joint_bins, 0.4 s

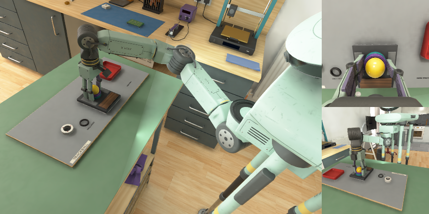R joints 17 104 -81 74 -79 102 -140, 777 220 53, 0 0 -100, 34 -94 0, 56. Torso joints 569. Base. Camera 175 560 659, 41 -58 -70, -72 -68 15

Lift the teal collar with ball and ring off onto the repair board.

127 130 129 126 129 130 127 98 128 128 128 128
